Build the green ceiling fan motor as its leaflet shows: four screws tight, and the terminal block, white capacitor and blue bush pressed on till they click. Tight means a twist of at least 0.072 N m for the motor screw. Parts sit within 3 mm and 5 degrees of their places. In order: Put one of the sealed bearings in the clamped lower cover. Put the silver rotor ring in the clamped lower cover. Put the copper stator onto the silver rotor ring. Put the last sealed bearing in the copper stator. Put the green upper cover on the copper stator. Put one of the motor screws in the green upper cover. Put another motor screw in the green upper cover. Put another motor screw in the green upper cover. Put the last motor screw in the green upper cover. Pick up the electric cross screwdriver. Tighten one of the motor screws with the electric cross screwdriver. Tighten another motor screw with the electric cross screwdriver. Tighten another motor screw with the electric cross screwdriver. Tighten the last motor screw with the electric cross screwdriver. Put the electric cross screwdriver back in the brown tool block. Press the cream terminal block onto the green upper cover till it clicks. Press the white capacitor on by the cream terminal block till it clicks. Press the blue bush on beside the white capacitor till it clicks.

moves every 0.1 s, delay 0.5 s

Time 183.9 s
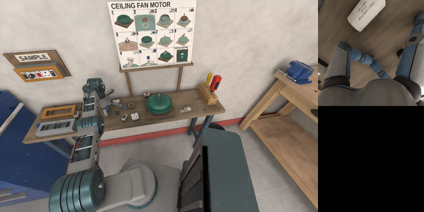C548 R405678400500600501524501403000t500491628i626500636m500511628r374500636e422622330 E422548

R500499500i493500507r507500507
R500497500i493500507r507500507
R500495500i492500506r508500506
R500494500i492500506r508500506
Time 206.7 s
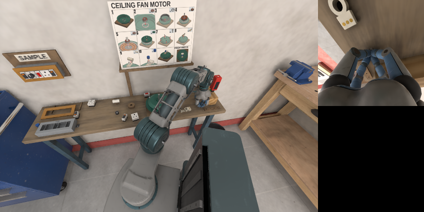C548 R579671412512599503574489566003t500489658i512500658m500511658r487500659e528578360 E422548

R498500501497481500500
R497500500497481500500
R497500501498481500500
R497500500498481499500
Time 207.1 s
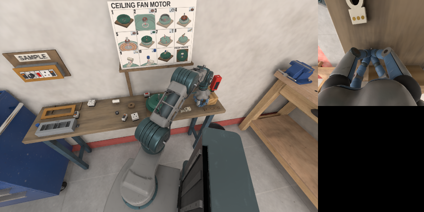C548 R578671413512599502553492584003t500489658i512500658m500511658r487500659e528579360 E422548

R498500500498480499500
R497500500498480500500
R497500500497481500500
R497500500497481499500
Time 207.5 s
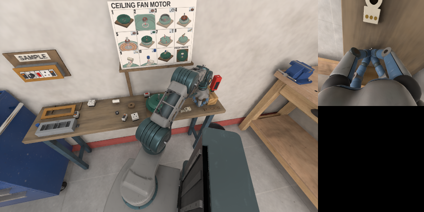C548 R577671413512599502528495596003t500489658i512500658m500511658r487500659e528578360 E422548

R497500500498481499500
R497500499498481500500e503497497
R498500498498481500500
R499500497498481500500
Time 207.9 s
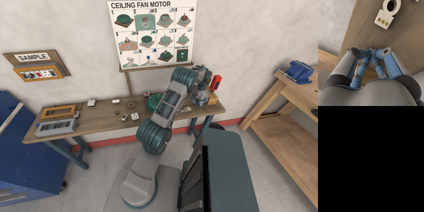C548 R576671413512599503499497600003t500489658i512500658m500511658r487500659e528577360 E422548

R498500498498481499500
R498500497497481499500
R498500497497481500500
R498500497497481500500
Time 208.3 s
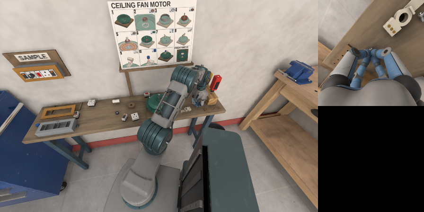C548 R575671413512599502472501596003t500489658i512500658m500511658r487500659e528576359 E422548

R498500497498481500500
R499500496498481499500
R500500495498483499500
R500500494498484500500
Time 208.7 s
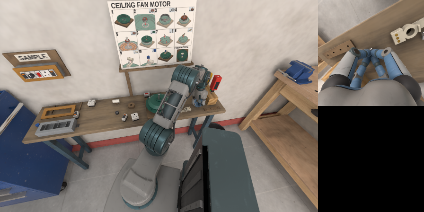C548 R574671412512599502446505584003t500489658i512500658m500511658r487500659e528575358 E422548

R501500493498486500500
R502500492499488500500
R502500493499491500500
R502500494
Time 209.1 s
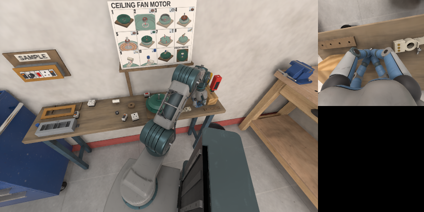C548 R574671411512599502425507566003t500489658i512500658m500511658r487500659e528574357 E422548

R502500495500500500500
R502500494500505500500
R503500493501507500500
R503500494501506500500
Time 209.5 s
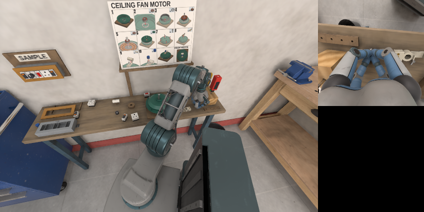C548 R574671408512599502413509549003t500489658i512500658m500511658r487500659e529572355 E422548

R502500496500505500500
R501500498500503500500
hold
hold
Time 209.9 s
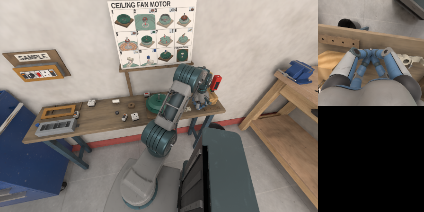C548 R575671406512599502413509548003t500489658i512500658m500511658r487500659e529571354 E422548

hold
hold
R500494502
R499486504
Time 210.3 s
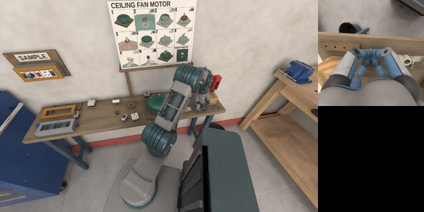C548 R576671404512599502416509554003t500489658i512500658m500511658r487500659e529571353 E422548

R495476505
R490471504500500501500
R476477502499501504500
R463489500499501506500
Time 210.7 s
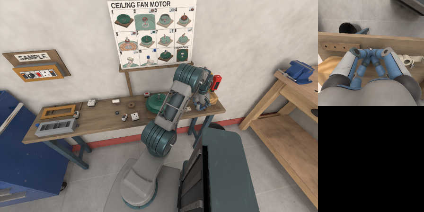C548 R576671404512599502416509554003t500489658i512500658m500511658r487500659e529570353 E422548

R455497500498501507500
R454499499498501508500e488491496
R454499499498501508500
R456501498499502508500
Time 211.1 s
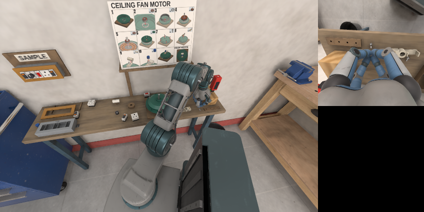C548 R574662405512599502416508554003t500489658i512500659m500511658r487500659e527568352 E422548

R461508499499501506500
R471516498499501505500
R483521498
R491521498
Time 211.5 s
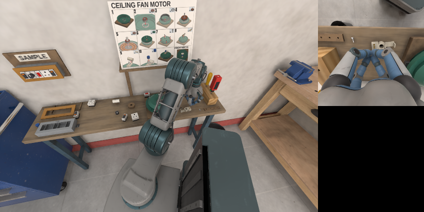C548 R556659405503600500417502555003t500489658i512500659m500511658r487500659e520563350 E422548

R496517500
R499512500
R502508500
R504504500
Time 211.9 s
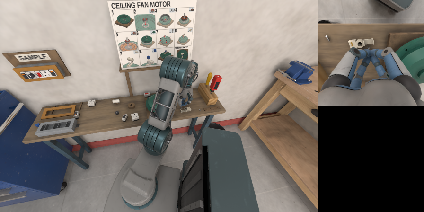C548 R540663405494600499418496557003t500489658i512500659m500511658r487500659e516562350 E422548

R506502502
R507501504
R508500505r504500498
R508500506r506500497
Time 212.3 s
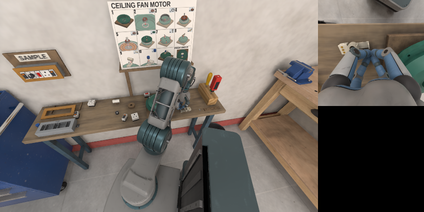C548 R538670404493600498418495557003t500489658i512500659m500511658r487500659e516564353 E422548

R508500506r504500498
R509500506r503500499
R510500507
R510500507
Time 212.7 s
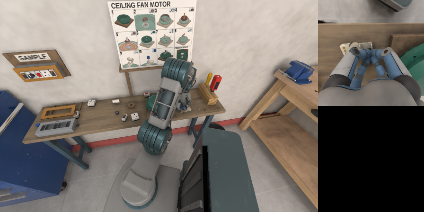C548 R540671405493600498418495557003t500489658i512500659m500511658r488500659e518565354 E422548

R511500506
R511501505
R512500505
R512500504r504500498
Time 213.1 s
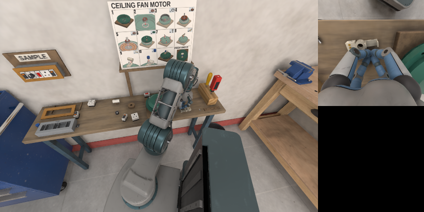C548 R543671408493600498418495557003t500489658i512500659m500511658r488500659e520567355 E422548

R513500503r503500498
R513500502
R512500502r503500499
R512500503r503500499
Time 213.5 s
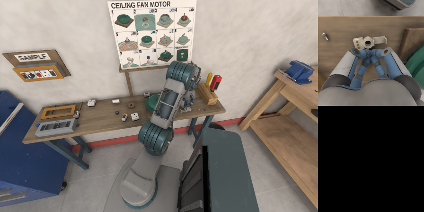C548 R548671410493600498418495557003t500489658i512500659m500511658r488500659e522570357 E422548

R512500503
R513500502
R513501502
R513500502
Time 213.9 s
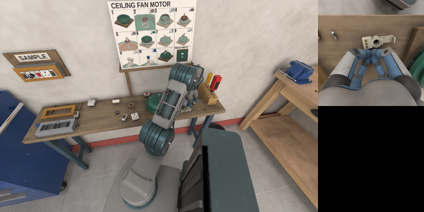C548 R553671412493600498418495557003t500489658i512500659m500511658r488500659e525573358 E422548

R513500503r503500498
R513500503
R512500502
R511499502r503500499
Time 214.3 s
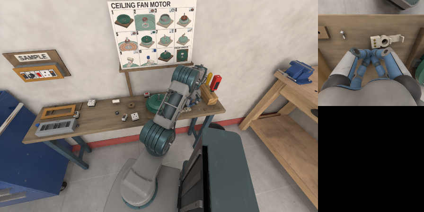C548 R558671413493600498418495557003t500489658i512500659m500511658r488500659e528576358 E422548

R507495503501500499500
R503491506502500498500
R503486511504500497500
R505485515506500497500
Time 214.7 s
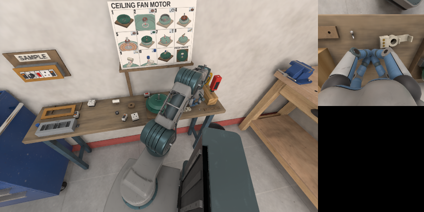C548 R564671414493600498418495557003t500489658i512500659m500511658r488500659e532579359 E422548

R506488513505500497500
R505491509503500497500
hold
R500499502501500500500
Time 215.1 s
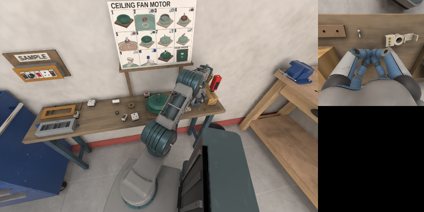C548 R567669415494600500418495557003t500489658i512500659m500511658r488500659e533580359 E422548

R500500500
hold
hold
hold
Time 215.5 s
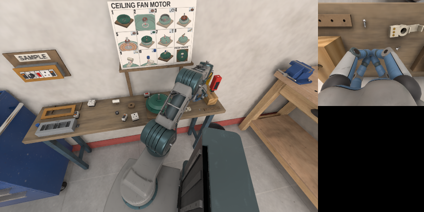C548 R569664421498600506418495556003t500489658i512500659m500511658r488500659e532579359 E422548

R493500497500496500500
R486499495501491499500
R478499492501487499500
R474499490501484499500
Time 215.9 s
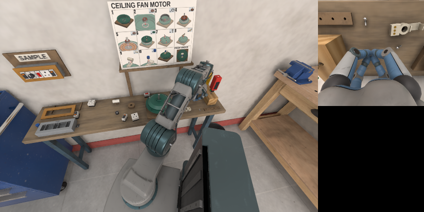C548 R569664421498600507418495556003t500489658i512500659m500511658r488500659e532579359 E422548

R471499489501482499500
R470498488502481500500
R471498488501481500500
R473500489501482500500
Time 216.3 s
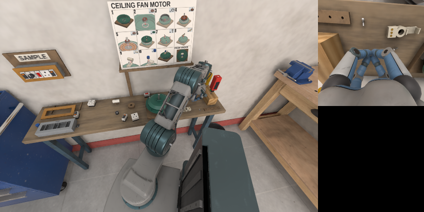C548 R566664420499600508413495549003t500489658i512500659m500511658r488500659e530576358 E422548

R475504491501487499500e491490491
R478508493500492500500
R485509495500496500500
R490508498
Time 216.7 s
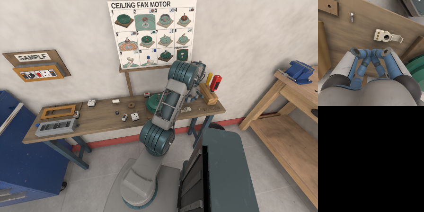C548 R554663415497600509403495525003t500489658i512500659m500511658r488500659e524568354 E422548

R495505499
hold
hold
hold
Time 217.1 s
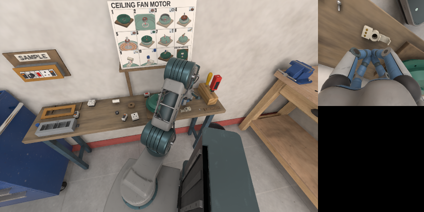C548 R544665412497599510400496509003t500489658i512500659m500511658r488500659e519563350 E422548

hold
R500504500
R500508500
R501510500
R502508501
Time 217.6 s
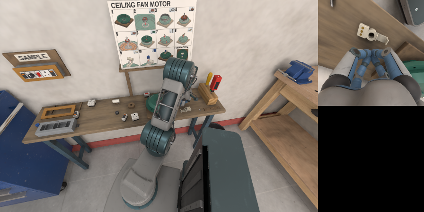C548 R542667411497599510400496508003t500489658i512500659m500511658r488500659e518563350 E422548

R504505504
R507502506
R508500506500503500500i496500499
R507500506500507501500i496500498
R506500507500512501500i494500498
